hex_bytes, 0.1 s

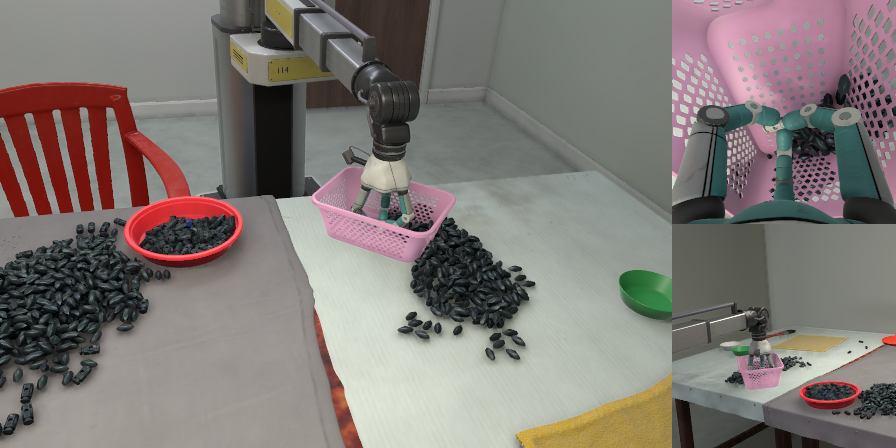R 115 584 931, 1 100 0, 94 -1 34, 8, tips 0 -14 132, 6 4 131, -13 8 132. Camera 613, 2 53 85, 100 -5 0

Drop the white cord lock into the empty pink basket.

800800800800800800F8D800800800800800800800800800
